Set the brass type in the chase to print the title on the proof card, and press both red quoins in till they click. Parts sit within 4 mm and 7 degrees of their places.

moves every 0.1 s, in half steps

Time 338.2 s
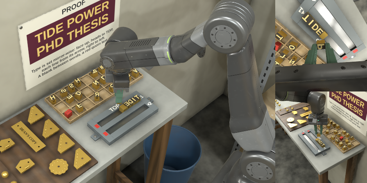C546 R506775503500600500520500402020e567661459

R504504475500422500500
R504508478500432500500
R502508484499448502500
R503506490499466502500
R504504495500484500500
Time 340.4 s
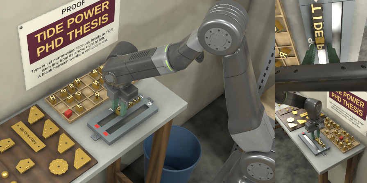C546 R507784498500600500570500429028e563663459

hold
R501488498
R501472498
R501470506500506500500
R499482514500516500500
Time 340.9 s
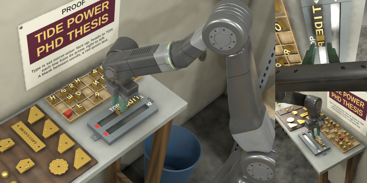C546 R507780499500600500568500426028e565662458

R492492531500536500500
R487490548500558500500
R484490565500576500500
R482494574500588500500
R481502576500590500500
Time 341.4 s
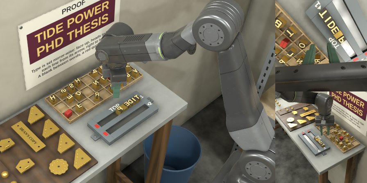C546 R503778515500600500511500401028e561665465

R483506570500586500500
R488508556502570501500
R491506538502548501500
R494504521500526500500
R500500507500510500500
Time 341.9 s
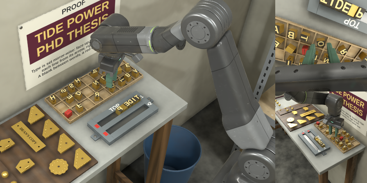C546 R500780526500600500464500407028e556671473

hold
hold
hold
R500512497
R500524497
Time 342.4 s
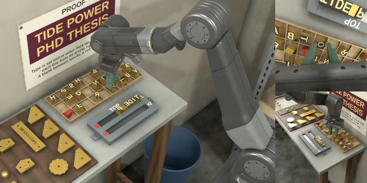C546 R500782526500600500464500407028e556671473

R501524498
R503516500
hold
R501502498
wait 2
R501498498500500500472
hold
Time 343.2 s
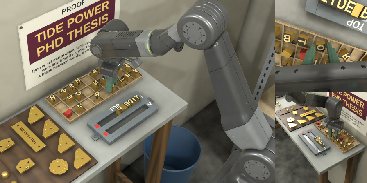C546 R500785526500600500464500407028e554672474

hold
hold
hold
hold
R502496501
R502476501
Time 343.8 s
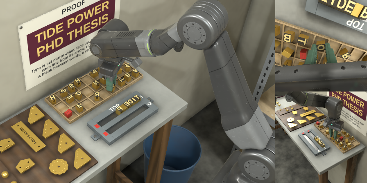C546 R500785526500600500464500407020e555672474

R502458497500498500500
R504458485500488500500
R505472474500474500500
R506482455500452500500
R509486437500432500500
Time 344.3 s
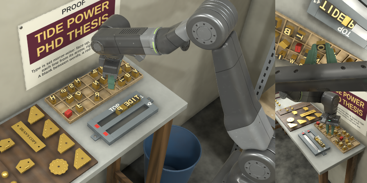C546 R501777519500600500490500400020e559668469

R511490421500418500500
R512496414500410500500
R512502417500412500500
R512508427500422500500
R509510447499442502500
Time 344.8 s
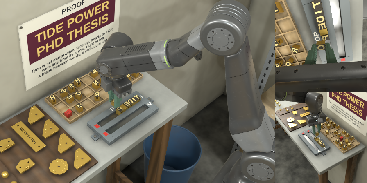C546 R503777498500600500561500421020e564662458

R505508466499464502500
R505504484498482499500
hold
R503498500500500500500
hold
